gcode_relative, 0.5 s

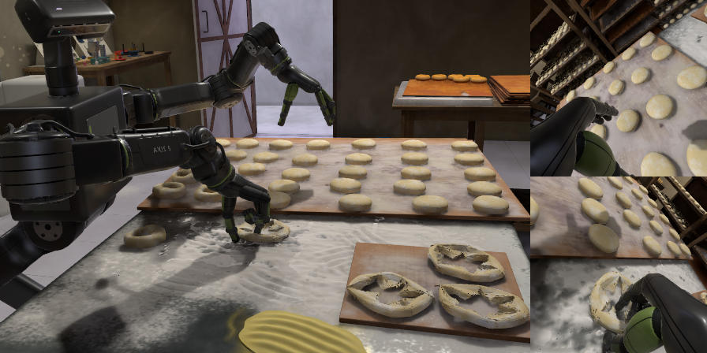R 425 -144 15, 0 0 -100, 77 64 1, 20, tips 15 22 125, 15 71 125, 6 43 74, -10 40 66, -21 39 60. L 531 184 166, 0 0 -100, -100 0 0, 96, tips 15 12 123, 21 -106 124, 4 -106 125, -13 -107 122, -28 -104 102. Base. Camera 582 -1096 439, -12 95 -31, 99 11 -4

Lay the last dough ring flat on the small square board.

T1 G91 G1 X0.0 Y0.0 Z0.0 A0.0 B0.0 C0.0 S0.5
T1 M100 (thumb) -0.1 6.9 -0.5
T1 M100 (index) -0.5 -7.2 0.3
